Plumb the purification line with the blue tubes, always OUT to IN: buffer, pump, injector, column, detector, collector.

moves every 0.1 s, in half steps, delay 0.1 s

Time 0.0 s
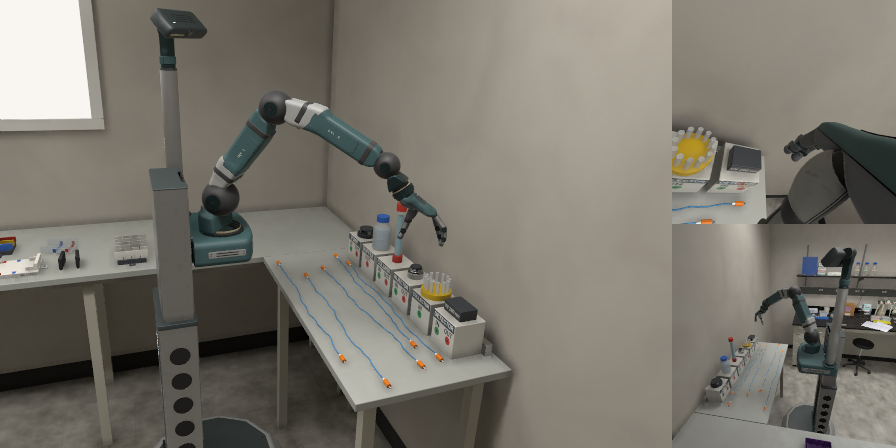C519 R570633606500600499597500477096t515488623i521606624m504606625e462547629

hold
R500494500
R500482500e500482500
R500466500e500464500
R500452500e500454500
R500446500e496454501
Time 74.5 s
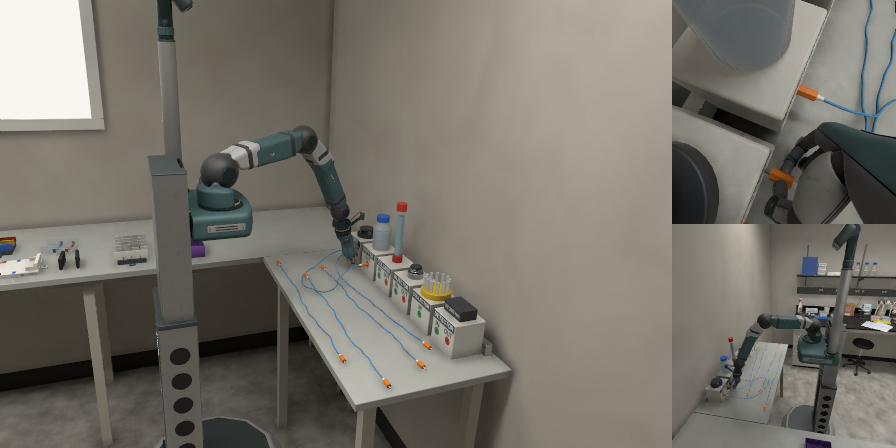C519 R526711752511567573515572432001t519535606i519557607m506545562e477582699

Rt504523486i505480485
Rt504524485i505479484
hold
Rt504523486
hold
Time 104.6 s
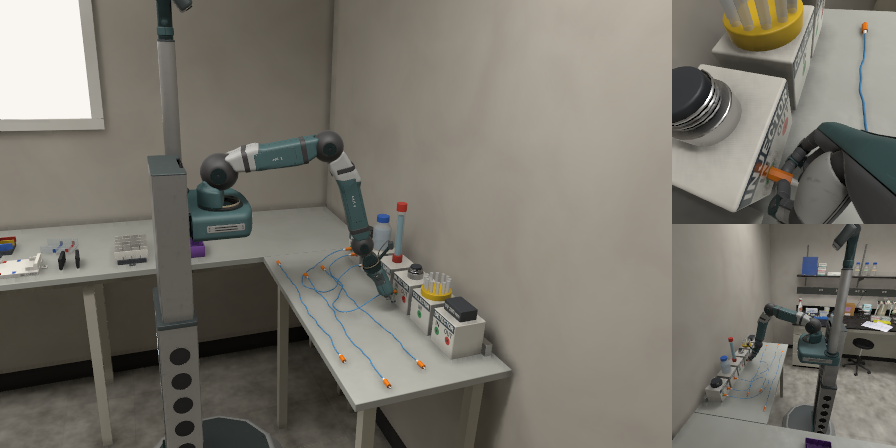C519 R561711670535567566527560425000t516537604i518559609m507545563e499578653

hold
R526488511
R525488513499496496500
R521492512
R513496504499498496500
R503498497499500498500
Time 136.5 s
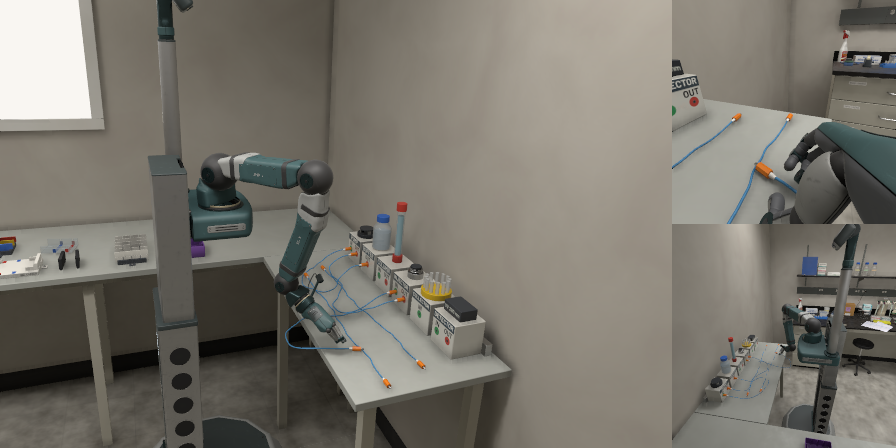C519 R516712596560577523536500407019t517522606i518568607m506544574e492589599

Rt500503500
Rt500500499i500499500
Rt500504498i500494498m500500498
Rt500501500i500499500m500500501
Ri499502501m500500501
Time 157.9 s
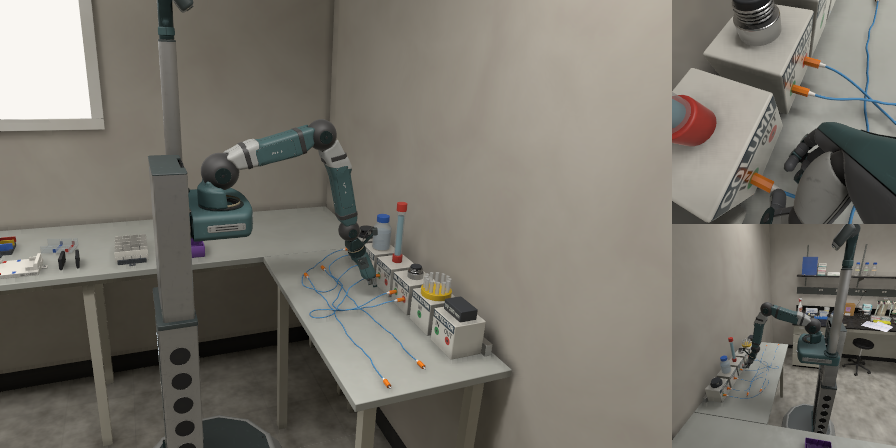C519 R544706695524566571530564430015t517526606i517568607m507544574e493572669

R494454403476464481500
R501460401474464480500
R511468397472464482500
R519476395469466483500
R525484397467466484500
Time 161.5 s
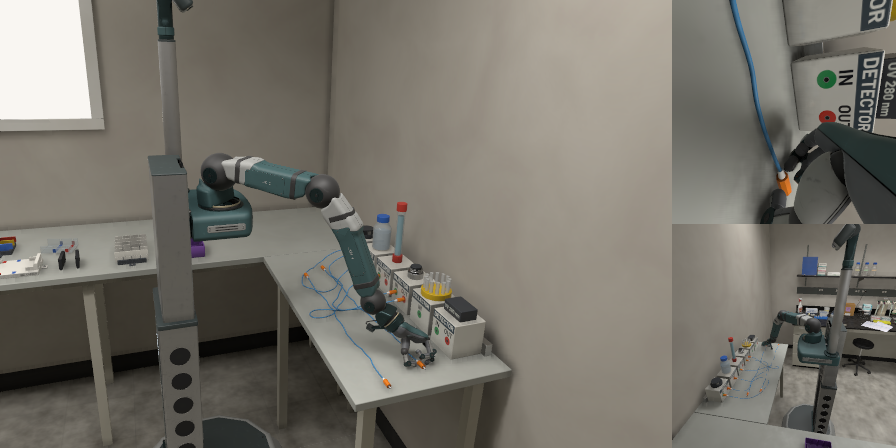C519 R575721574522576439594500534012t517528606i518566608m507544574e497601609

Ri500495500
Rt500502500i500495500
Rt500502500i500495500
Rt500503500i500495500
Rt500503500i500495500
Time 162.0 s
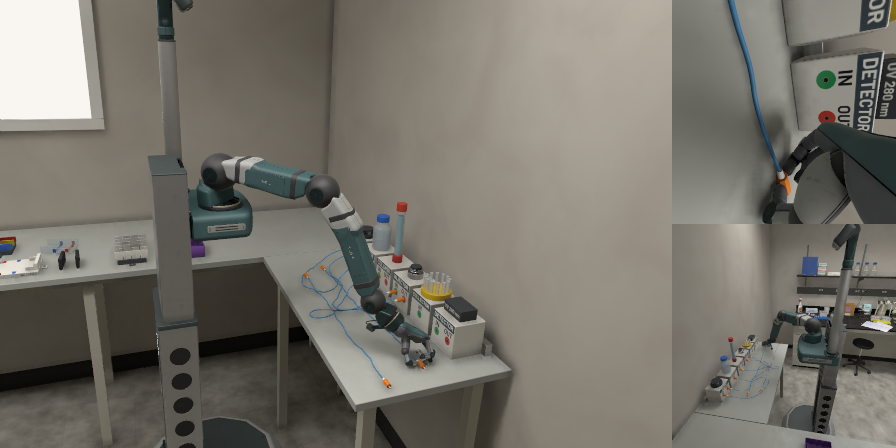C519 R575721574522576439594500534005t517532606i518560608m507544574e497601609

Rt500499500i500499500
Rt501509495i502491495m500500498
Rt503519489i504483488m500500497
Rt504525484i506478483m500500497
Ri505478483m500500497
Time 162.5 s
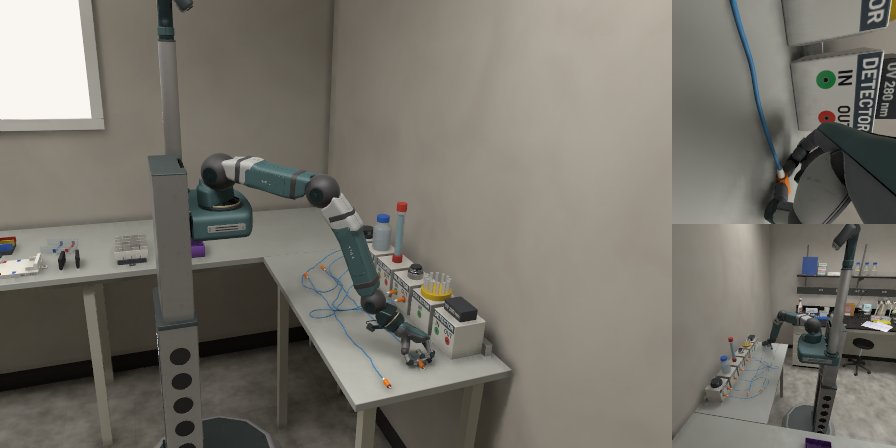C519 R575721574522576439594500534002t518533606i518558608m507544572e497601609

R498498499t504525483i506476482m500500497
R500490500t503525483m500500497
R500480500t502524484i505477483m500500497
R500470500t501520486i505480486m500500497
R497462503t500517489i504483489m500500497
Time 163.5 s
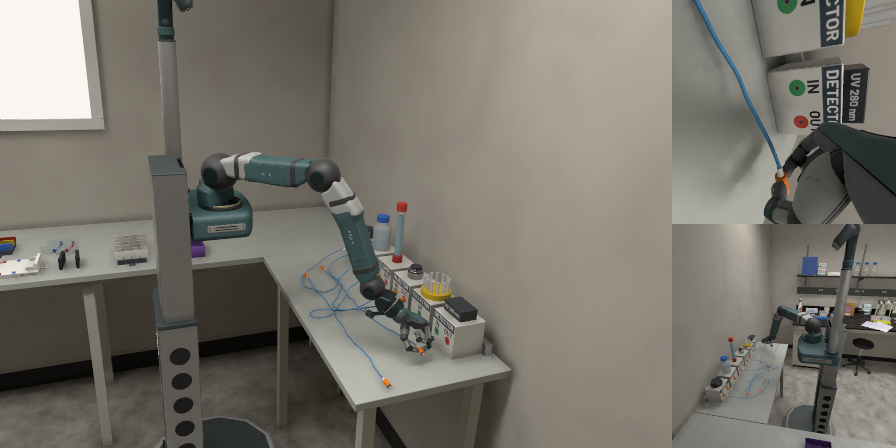C519 R573709577523576439594500535002t518534607i518558608m507544563e497589610

R500500500
hold
R501500498
R504496485500502500500
R509494467500504500500
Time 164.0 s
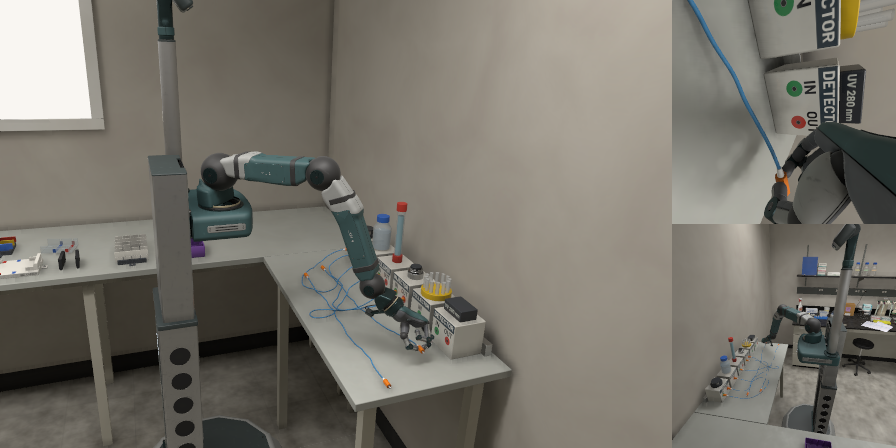C519 R574709575522576439594500534003t518534607i518558608m507545563e497589610

R514492452500506500500
R514490444500508500500
R515490440500508500500
R515490440500508500500
R515490440500508500500
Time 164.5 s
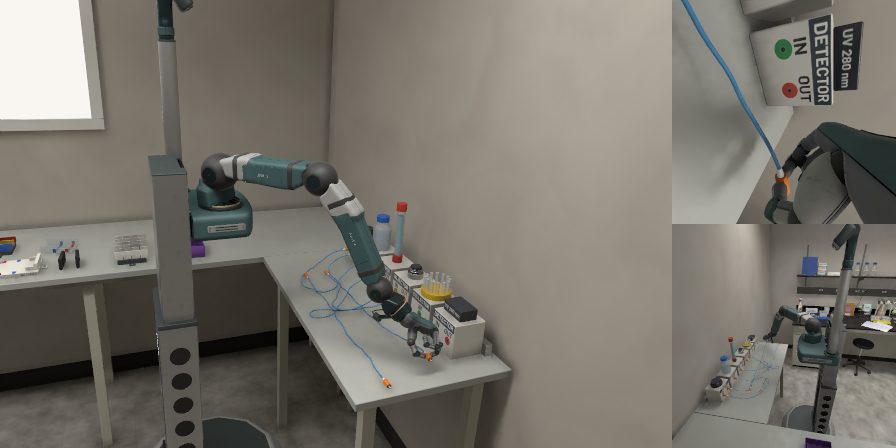C519 R578707561518576438596500528003t518534607i518558608m507545563e495592604

R515486440500508500500
R514484442500508500500
R513478441500508500500
R511474445500506500500
R511468447498506499500
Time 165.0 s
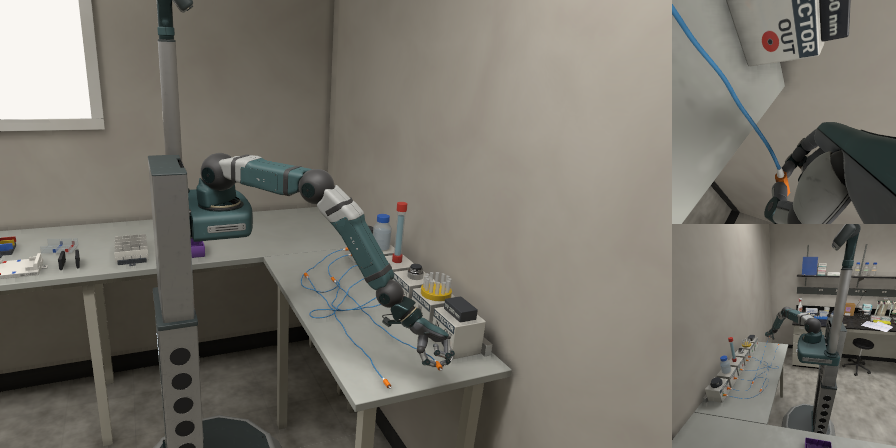C519 R581702547514576437598500521003t518534607i518558608m507545563e493596600

R508464450498506499500
R507458454500506500500
R506452458500506500500
R504450464
R502448470498504499500
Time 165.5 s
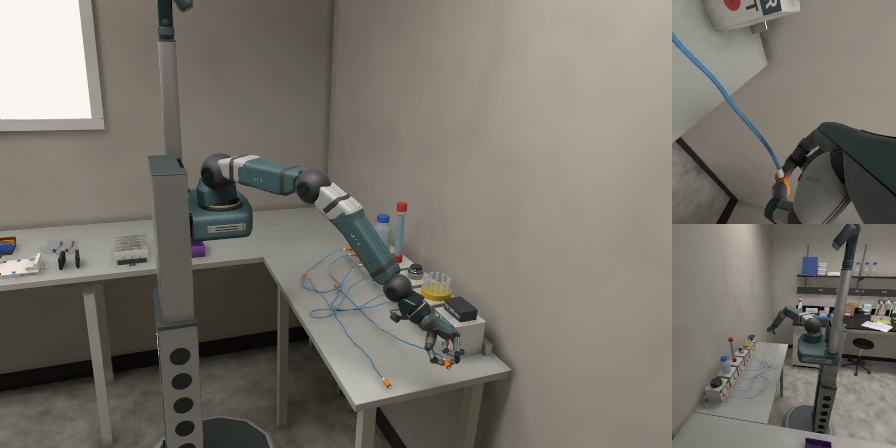C519 R583692534511576436599500517003t518534607i518558608m507545563e491594596

R499450473500504500500
R498456479
R498466485500502500500
R500482492
hold
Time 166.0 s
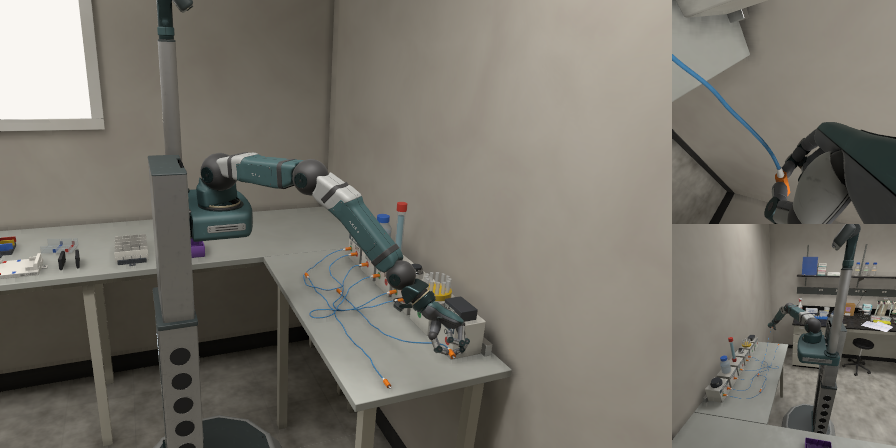C519 R583680529509576436599500514003t518534607i518558608m507545563e489588594

R500500500
hold
hold
R500500500
hold
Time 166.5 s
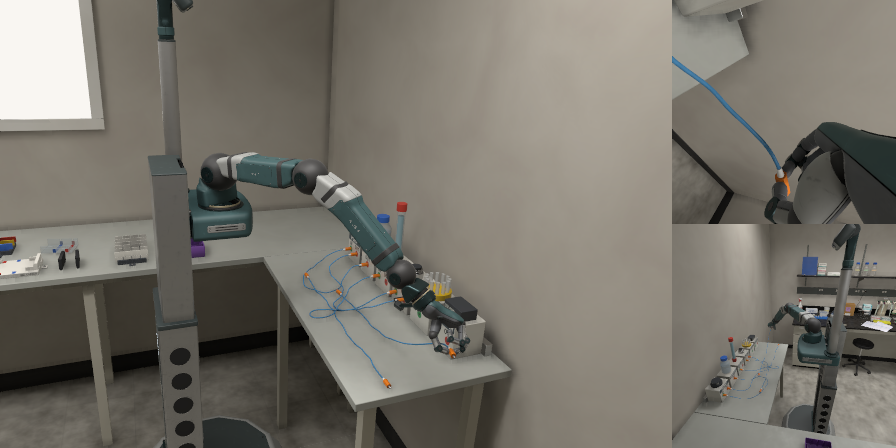C519 R583680529509576436599500514003t518534607i518558608m507545563e489587594

hold
R502482492
R504462487500502500500
R504444480
R505436476500502500500
R505432476500502500500
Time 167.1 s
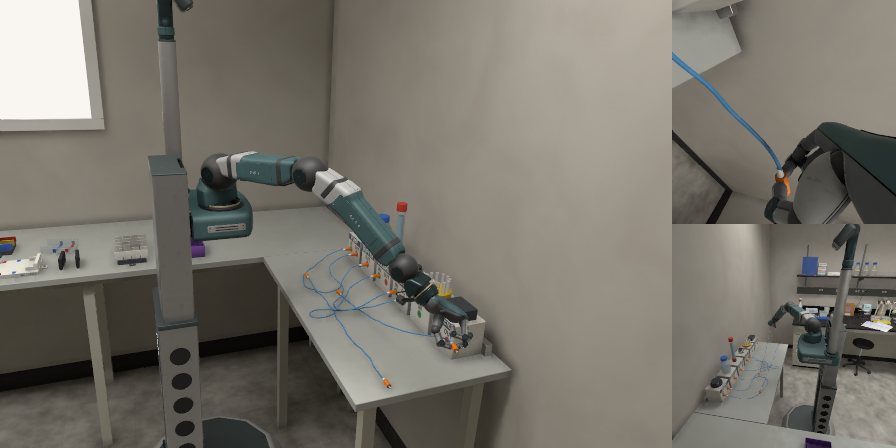C519 R584674526509576435599500513003t518534607i518558608m507545563e488584594

R502432478500502500500
R500432479500502500500
R499430481500502500500
R499430483500502500500
R498432485502502501500
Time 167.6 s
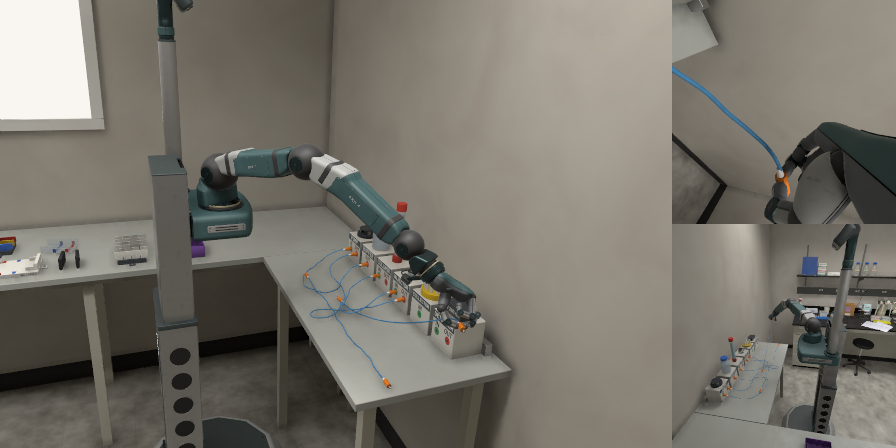C519 R584655520508576435599500511003t518534607i518558608m507545563e486576593

R495430488502502501500
R494428490500502500500
R492430491
R492430491500502500500
R491430493
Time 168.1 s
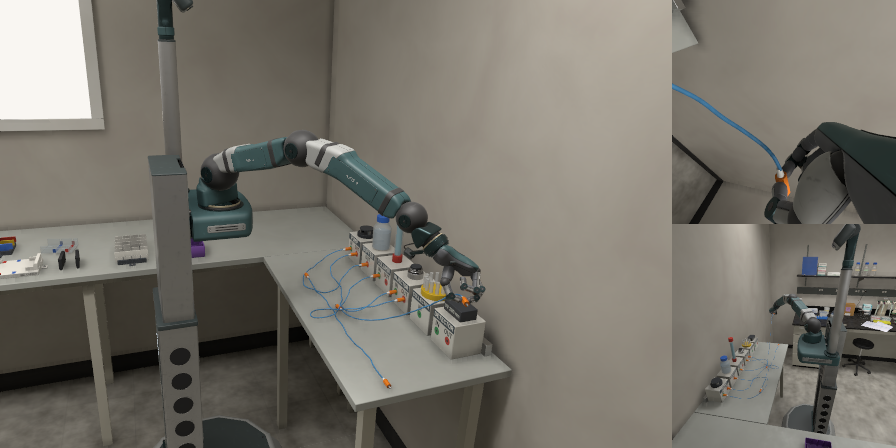C519 R583635517506576435600500510003t518534607i518558608m507545563e482565594

R490430493500502500500
R490432493
R491434493500502500500
R493446496
R495460496
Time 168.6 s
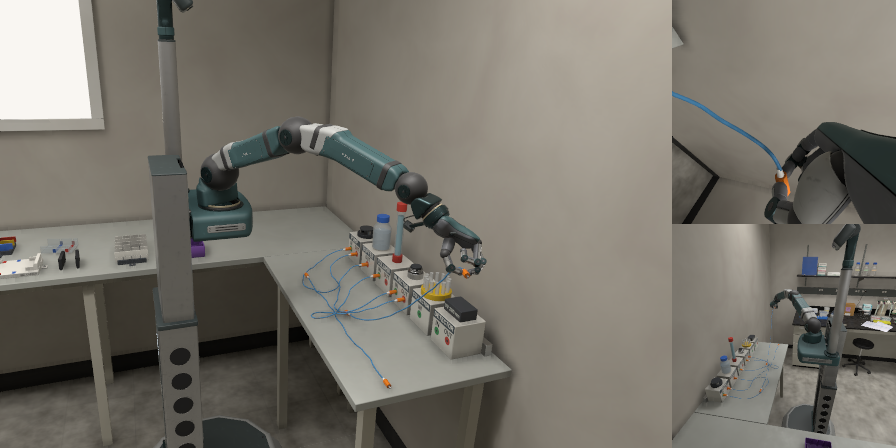C519 R580617516505576435600500508003t518534607i518558608m507545563e479558596

R497476497
R498492499t499512494
hold
hold
hold
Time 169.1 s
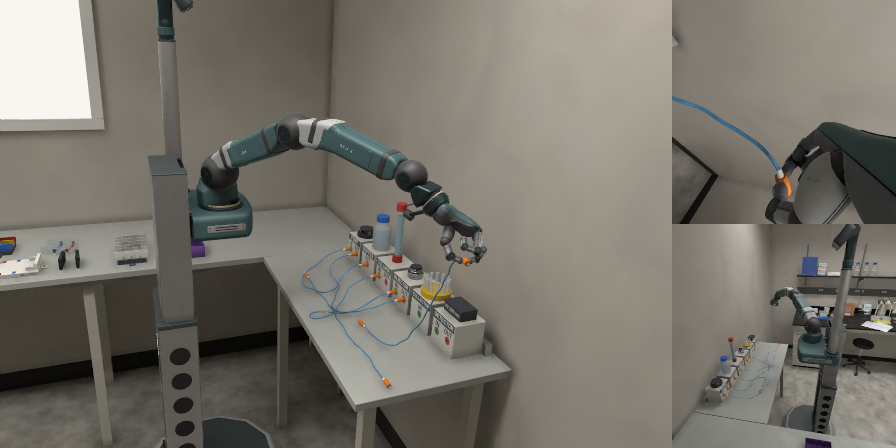C519 R580613515505576435600500508002t517534607i518558608m507545563e478557596

hold
hold
hold
hold
hold
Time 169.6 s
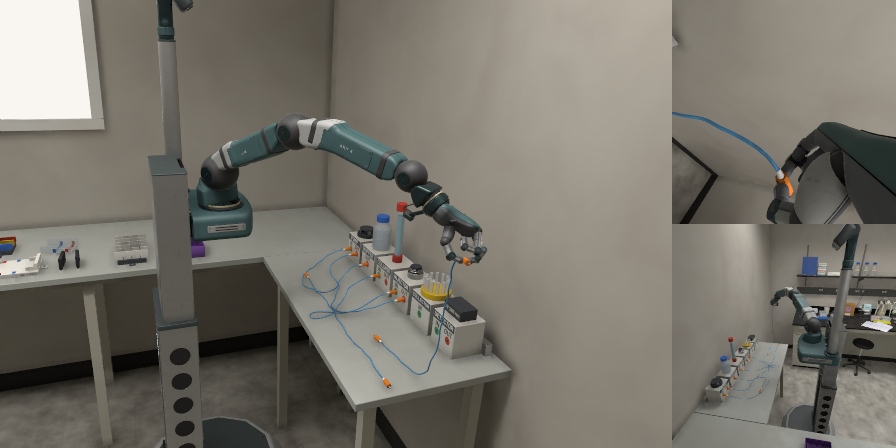C519 R580613515505576435600500508002t516534606i518558608m507545563e478557596

hold
hold
hold
R482484512501500504500
R464466525504498509500
R448448535505498512500t502512493i503485490
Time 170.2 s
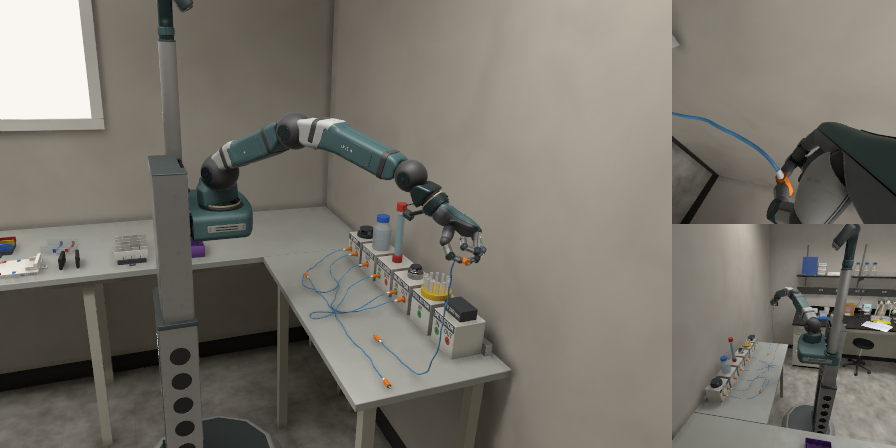C519 R578611517504576436600502508002t516534606i518558608m507545563e476552598

R440444541506498514500t503515492i504483488
R438442543506498514500t503518490i504481486
R436444542506496514500t503520488i504479484
R432446541506496516500t504523486i506477482
R430450541508498517500t504525484i505476480
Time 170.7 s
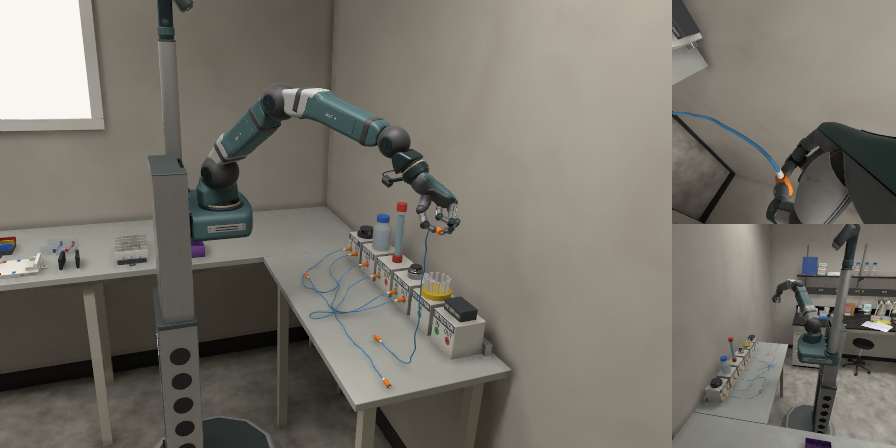C519 R561597528497579439598513512002t516534606i519558608m507545563e464535606

R426456539508498515500
R423462538506498514500i506476479
R419470537506498514500
R415476536507500512500
R414484534505500512500
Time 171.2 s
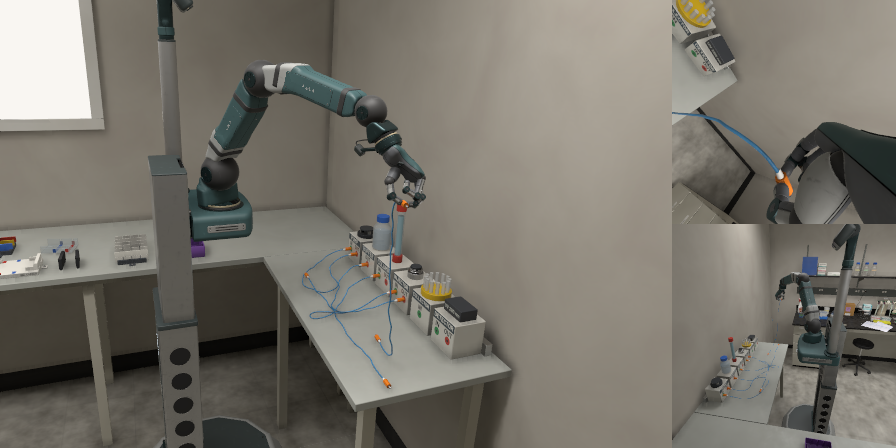C519 R541587538488581443596525515002t516534606i519558608m507545563e449523615

R410492531505500512500
R409498528505502512500
R409504528505502512500
R409506528505502512500
R409508526507504512500
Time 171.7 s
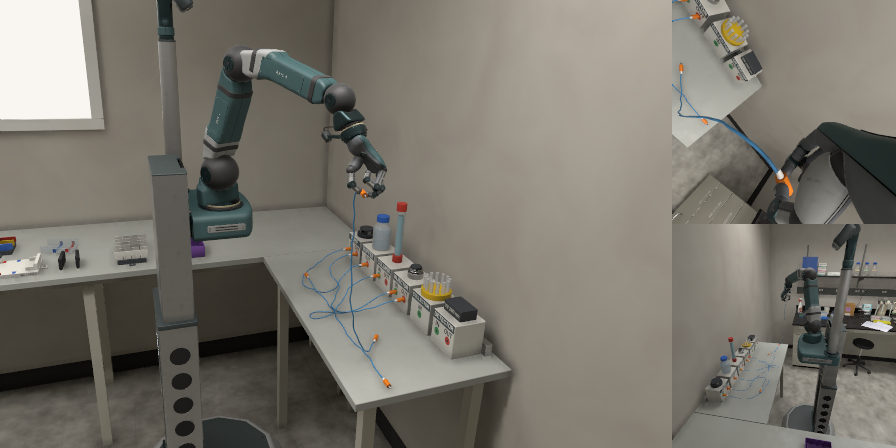C519 R517586547480582446593533515002t516534607i519558608m507545563e434516626

R410510524507504510500
R410514524506504510500
R415528522506504510500
R422544519504502509500
R443564511502498509500
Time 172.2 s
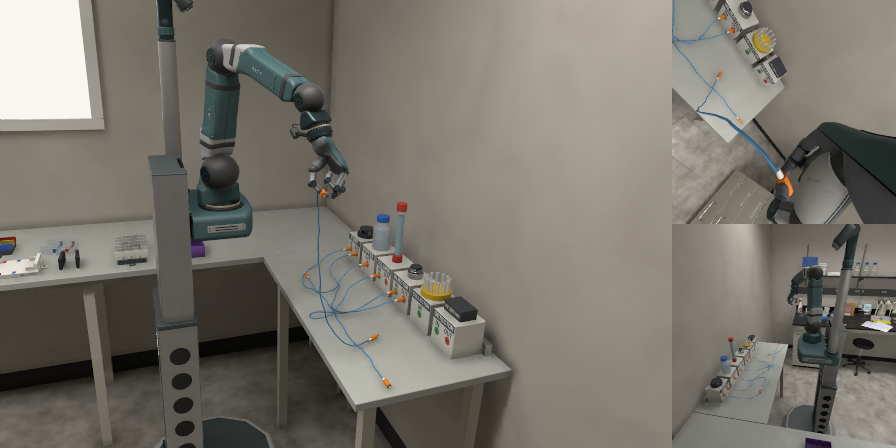C519 R494591554471582450590541514002t516534607i519558608m507545563e423513635

R466582503500494508500
R490590493498490506500t505523485i506477481
R507594490496486505500t505520488i505480484
R522592490495482505500t504521487i505478483
R530588490493480504500t504524484i506477481
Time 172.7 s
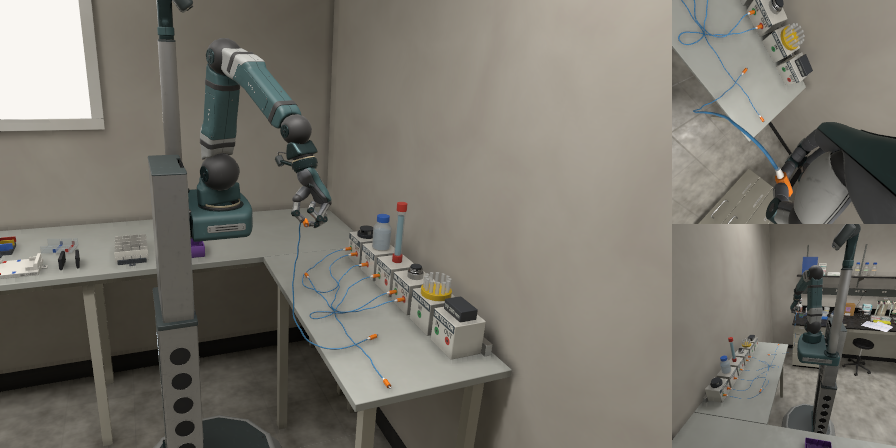C519 R488611554470579447587546520002t517534607i518558608m507545563e427514630

R536586491493478504500t503525483i506476480
R540586493493476504500
R545584496493474504500
R548582499491474504500
R551578502491472504500
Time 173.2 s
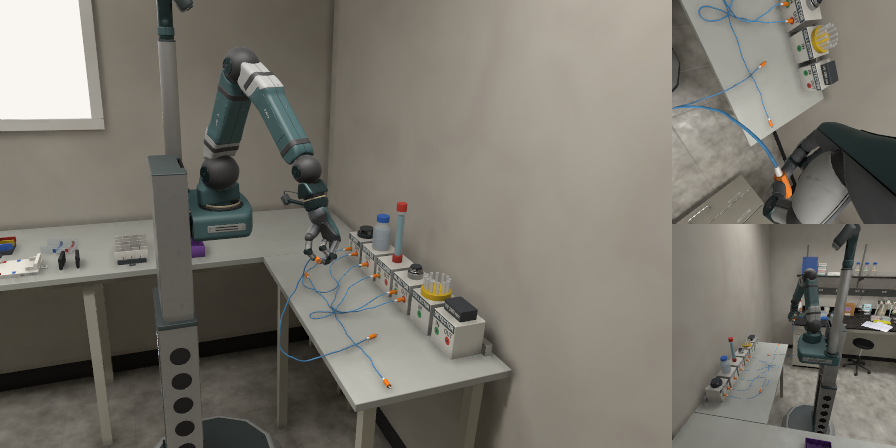C519 R499636551480574436578552536002t520534607i519556608m507545563e444521615

R553574505489470503500
R555568505489470503500
R554564507489470503500
R554560509488468505500
R554558513488468505500
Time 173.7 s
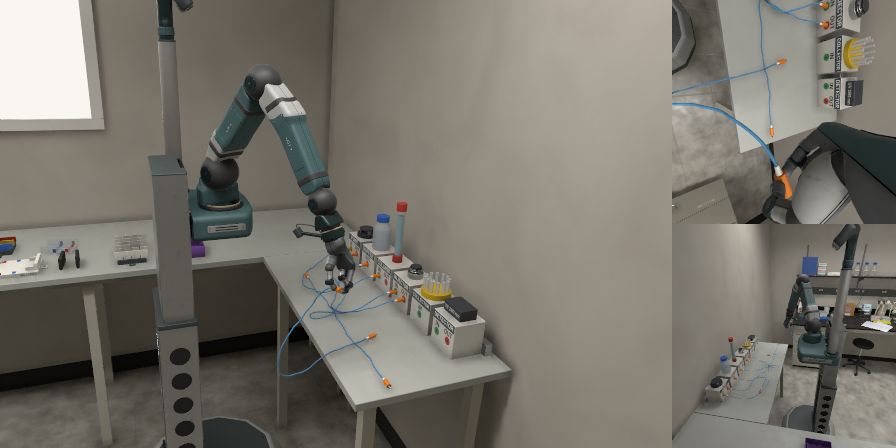C519 R512653551495568427566558549002t521534607i519556608m507545563e457530608

R554558515489470503500
R555558518489470503500
R554556522489470503500
R551554525489470503500
R553552527489470503500
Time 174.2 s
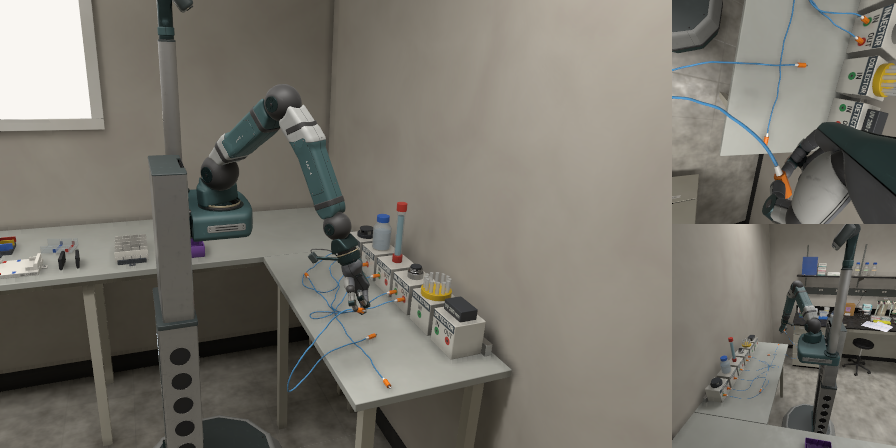C519 R527669554514560421548565559002t521534607i519556608m507545563e470542604

R551550531488468505500
R550550537490468506500t500525483
R549548539491470504500
R546546542489470503500
R545544546489470503500
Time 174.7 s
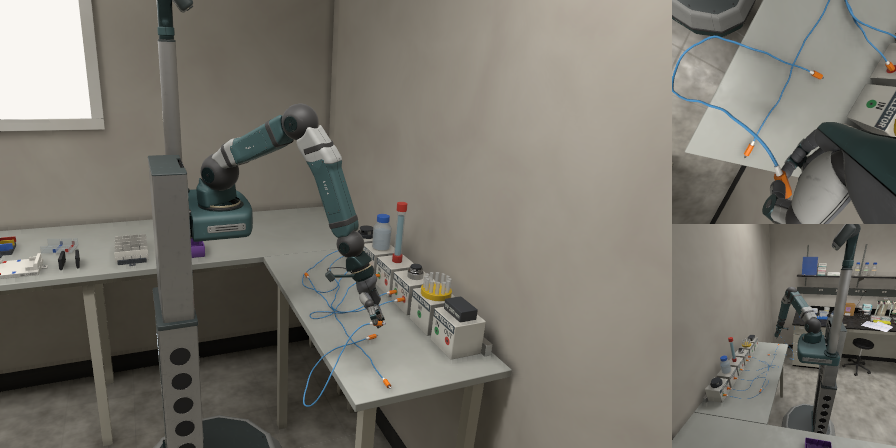C519 R541682562534553423528573562002t521534607i519556608m507545563e481554605

R545542548491470504500
R547542549490470506500
R549544553490468506500
R551544560492470506500
R552542565495472509500
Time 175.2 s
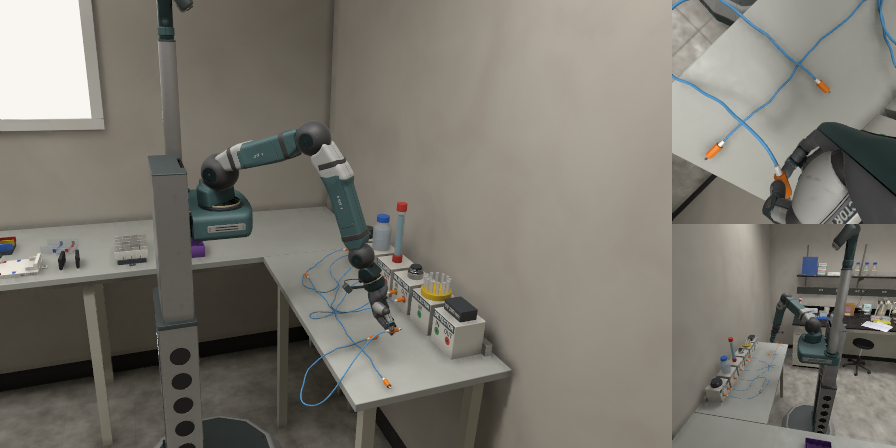C519 R555695576555548432504580560002t521534607i519556608m507545563e492568611

R552540567497474510500t499525482
R553538569499478510500
R555536570501482511500
R559534563502484509500
R562532553500486506500
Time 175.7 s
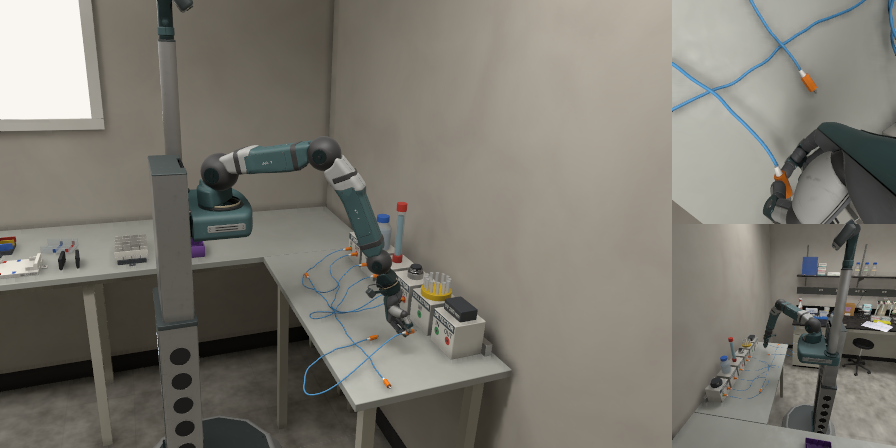C519 R570705593563553443485580558002t520534607i518557608m507545563e499580621

R556526539501490504500
R546518528501494502500
R527508516500496500500
Rt498522485i505479483
Rt497518489i504482487m500501498
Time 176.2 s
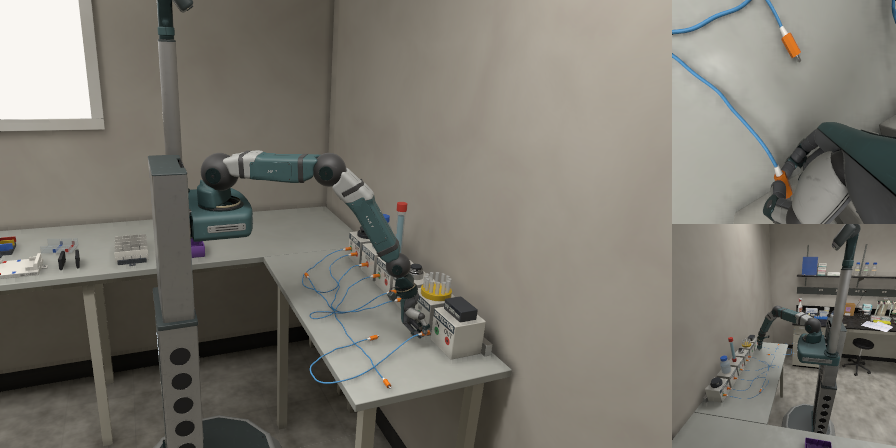C519 R581711601565555448478579557002t520534607i518557608m507545563e501589624

Rt496514491i503485489
Rt498510494i503487491
Rm500500501
R500500500
Rt503509496
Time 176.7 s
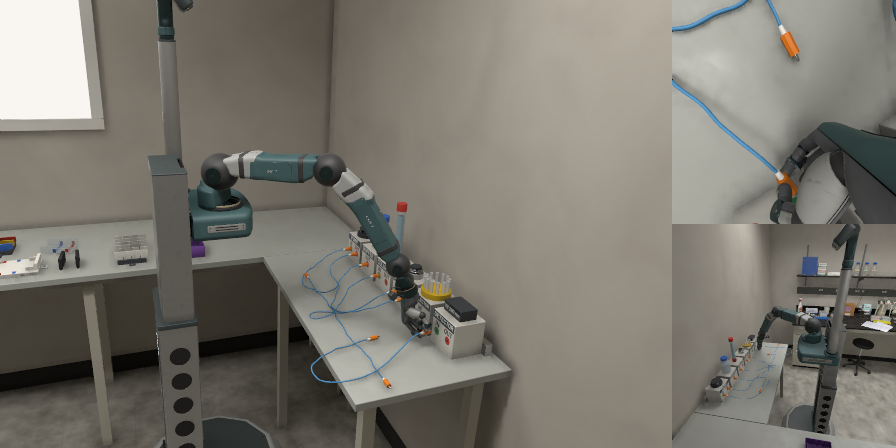C519 R582710601566554448479580557001t513535605i518557609m507546561e501589624

hold
hold
hold
hold
hold
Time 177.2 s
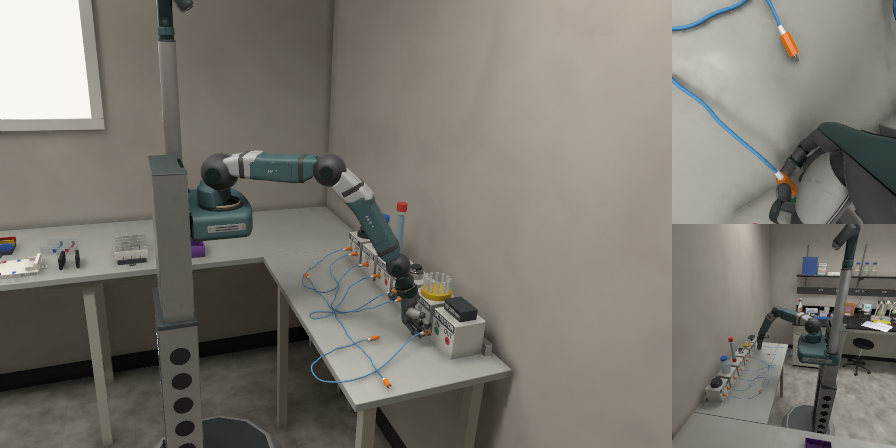C519 R582710601566554448479580557002t514535605i518557609m507546562e501589624

hold
R502498501504506501500
R506498500505512504500
R509498498507514504500t504509496
R508498500508514502500
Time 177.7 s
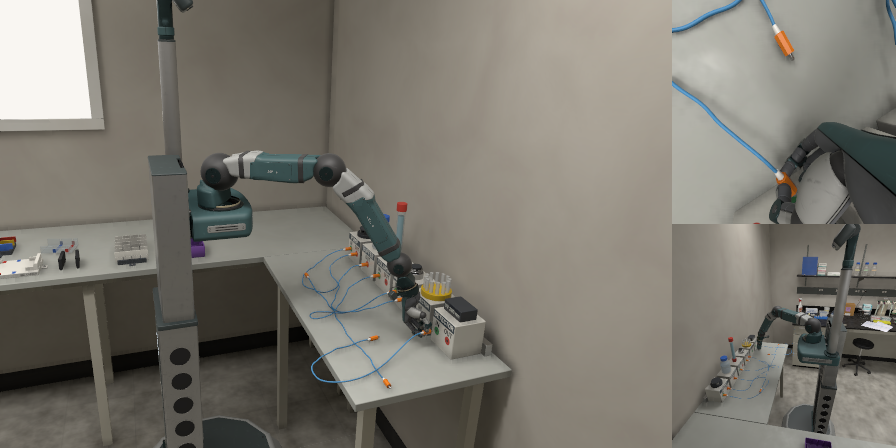C519 R582710601562557446481578560002t514535605i518557609m507546562e501591625

R510498503
R513498504502502501500
R513500504
R511500505
hold
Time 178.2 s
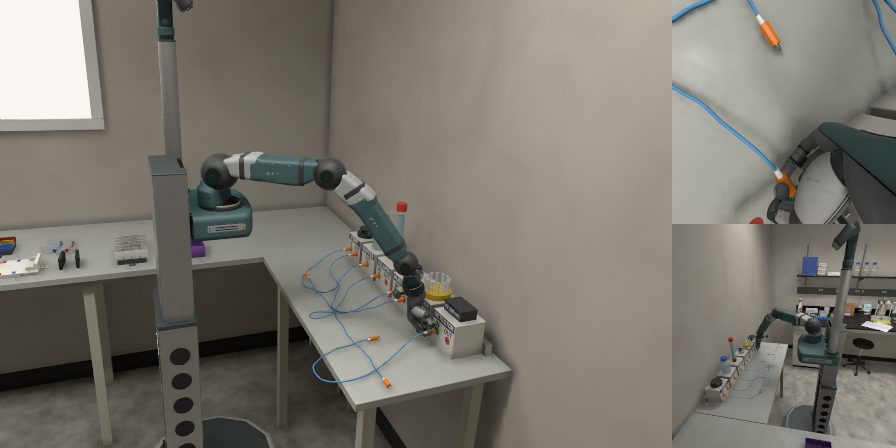C519 R585710601559559445483576563002t516534606i518557608m507546562e502593625

Rt501512495i503486490
Rt502514493i504484488
Rt502517491i504482486
Rt503519489i505480484
Rt503522487i505478481
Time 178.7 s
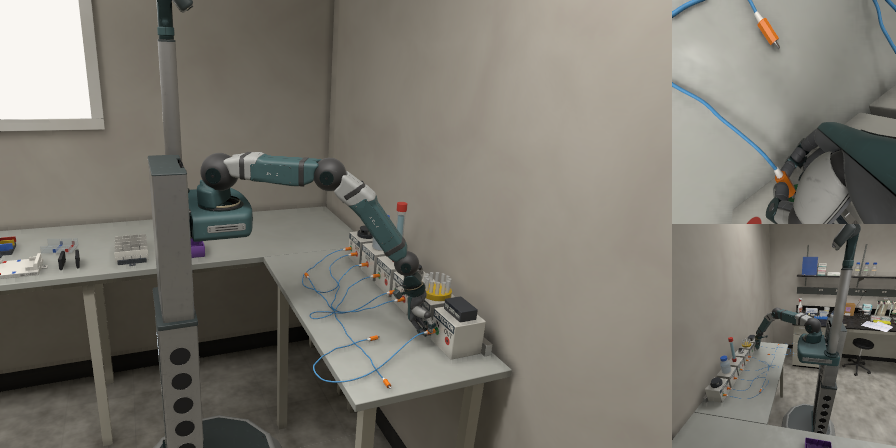C519 R585710602559559445483576563002t517534606i519557608m507546562e502593625

Rt504524485i506476479
R498500499
R494502500
R493504502t503523486i505477480
R499502504t502519490i504480484
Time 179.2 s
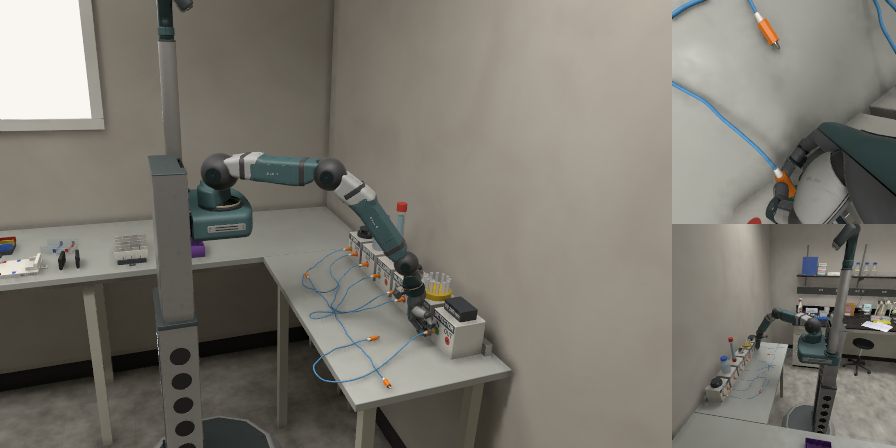C519 R585710602559559445483576563002t517534606i519557608m507546562e502593625

R505502504500498500500t502515493i504483487m500500498
R509502505t501511495i502486490
Rt501510496i502487491m500500499
Rt501511495i503486490m500500501
Rt501514493i502484488m500500502
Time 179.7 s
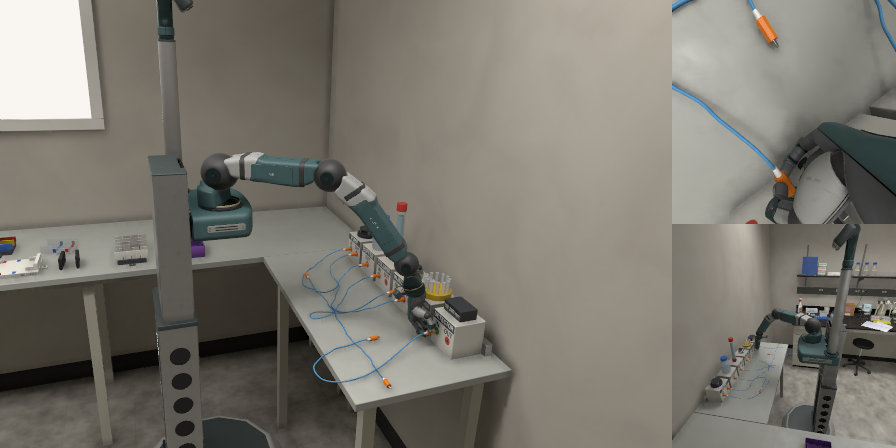C519 R586711603559559445483576563002t517534606i520557608m507546560e502594626

Rt502517491i503482486
Rt503520489i505480484
Rt503522487i506478482
R502498501t503524485i506477479
R502498501500498500500i506477480
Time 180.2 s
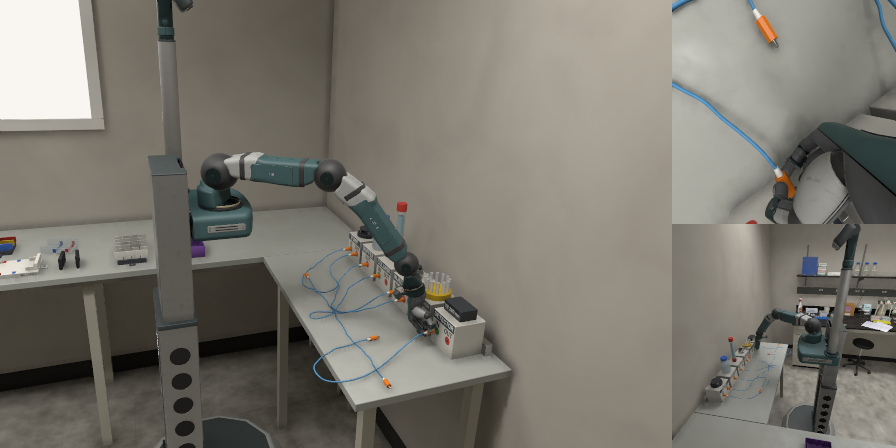C519 R585711603559559445482576563002t518534606i519557608m507546562e502594626

R504496499495486503500
R504496499491476504500
R506496500487474494500
R508496502488478484500
R510496503491486487500
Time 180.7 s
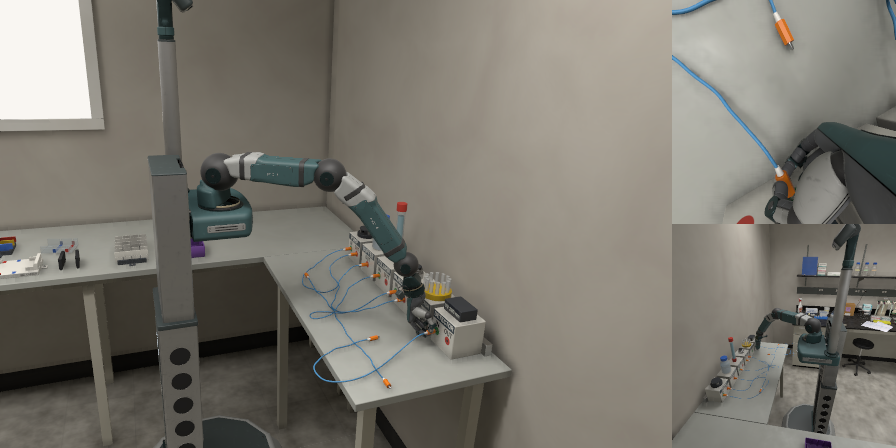C519 R586711602568554451475580554002t519535606i519557608m507546562e502593625

R513496504
R516494502499498498500
R514490502
R513488506
R512488508
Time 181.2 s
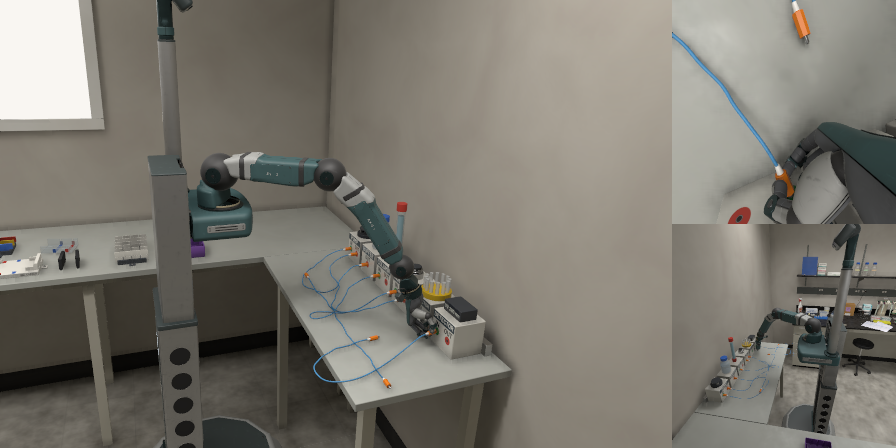C519 R587711603572551453475583551001t519535606i519557608m507546562e502593626

R513490506
R513492504
R506494502
R500496500
R498496499
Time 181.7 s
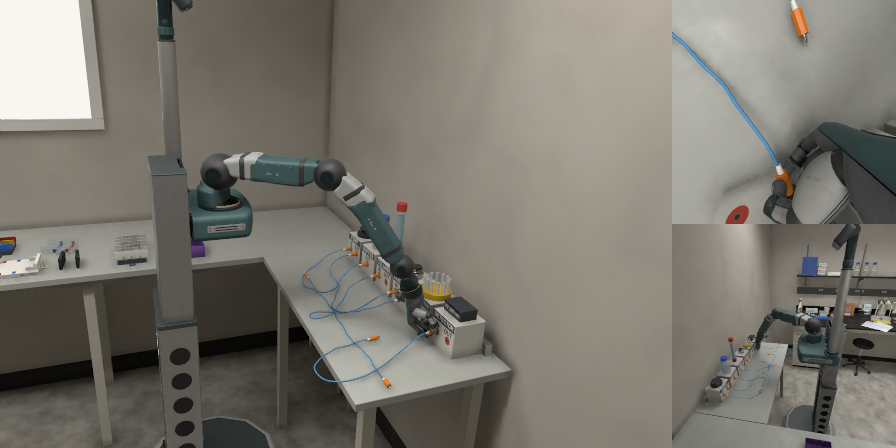C519 R588711603572550453475583551001t520535606i519557608m507546562e502593626

hold
Rt500523486i506476479
hold
hold
R507494504
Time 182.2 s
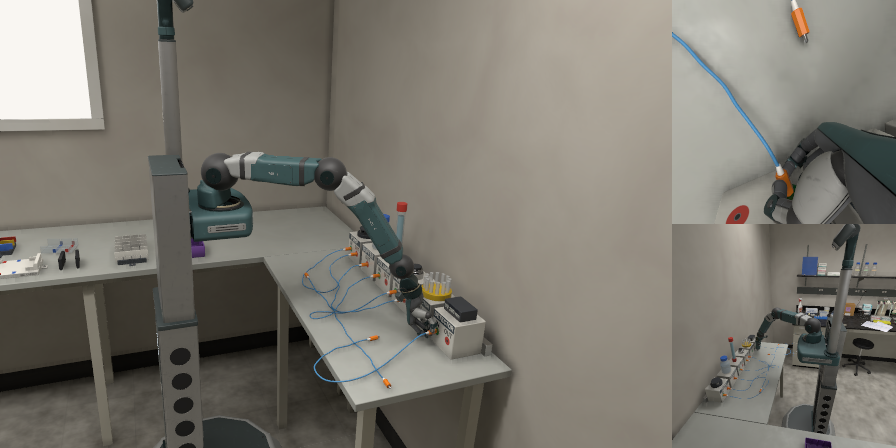C519 R587711603572550453476583550001t519535606i519557608m507546562e502593626

R515494506
R518494509
R520494510499498498500
R519492507
R517490507t502524484i505477482
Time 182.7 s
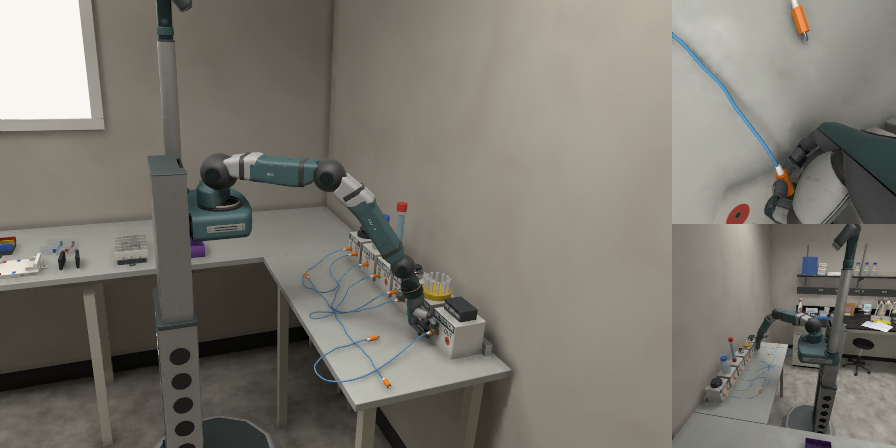C519 R588711603572550453475583551001t519535606i519557608m507546562e502594626

R515490504
R513492504
R510494503
R503494503
R499496502500502500500
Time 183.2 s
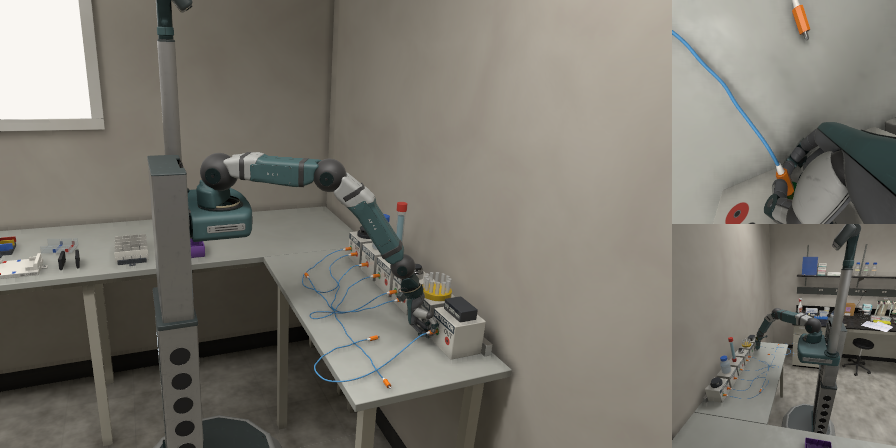C519 R588710603573550453475583550001t520535605i519557608m507546562e502593626

R498496501
R498498501
hold
hold
R498498501t501513493i503486492
Rt501500500i500499500
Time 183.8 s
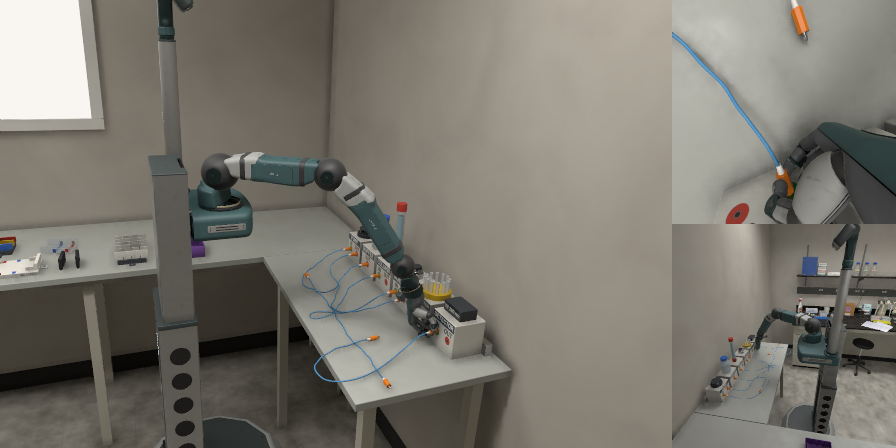C519 R588710603572550453475583551001t519536606i519557608m507546562e502593626

Rt500498500i500502500
R501498502t500496500i500504500
Rt499490500i499510499m500499503
Rt498490500i499511498m500498507
Rt498495500i499507499m500498507
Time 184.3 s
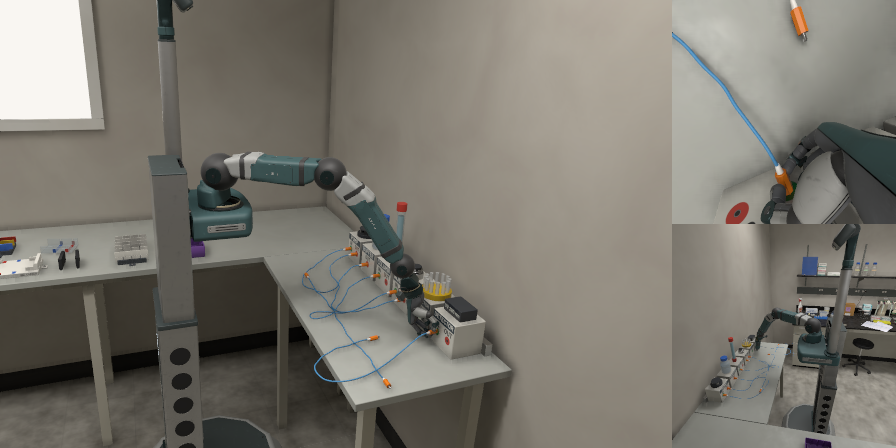C519 R588710603572550453476583551012t519528606i518565608m507545564e502593626

Rt499500500i500501500m500499507
Rm500500505
Rm500500504
hold
hold
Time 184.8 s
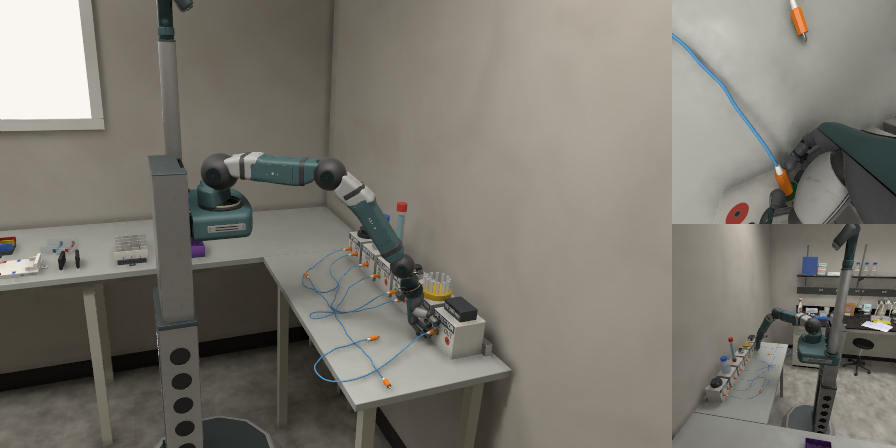C519 R588710603572550453476583551015t517526606i517568608m507543574e502593626

R475488507502504499500
R454476514505512495500
R451470517517534492500
R459472513529554487500
R464472509533564485500
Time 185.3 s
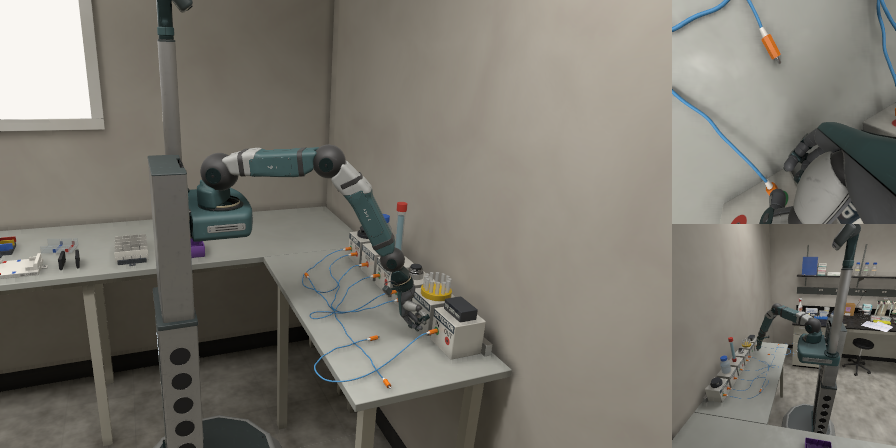C519 R579705606566552445489579561015t517526606i517568608m507543574e501584627

R465472507535566485500
R463472504537566486500
R465472500537566486500
R465474498539566486500
R465476498540566484500
